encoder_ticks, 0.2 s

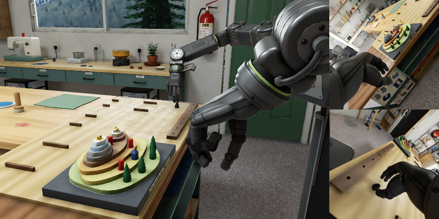R joints 70 101 -92 96 132 -62 -90, 335 -476 52, 0 0 -100, 39 92 0, 30, tips 12 18 105, 20 61 105, 5 61 105, -8 34 55, -18 32 50. L joints 94 76 -89 101 105 -60 -22, 510 329 184, 0 0 -100, -72 70 0, 15, tips 13 -25 105, 20 -54 105, 6 -53 106, -8 -34 56, -18 -33 50. Torso joints 668. Base. Camera 663 649 366, -22 -93 -30, -97 23 1
2840,3198,1004,3143,3554,1343,1024,30,12,18,105,20,61,105,5,61,105,-8,34,55,-18,32,50,3122,2912,1033,3194,3244,1365,1795,15,13,-25,105,20,-54,105,6,-53,106,-8,-34,56,-18,-33,50,668,0,0,2048

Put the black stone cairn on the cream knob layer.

2828,3183,979,3130,3566,1369,993,30,12,18,105,20,61,105,5,61,105,-8,34,55,-17,32,49,3122,2912,1033,3194,3244,1365,1795,15,13,-25,105,19,-53,105,6,-53,106,-8,-34,56,-18,-33,49,668,0,0,2048
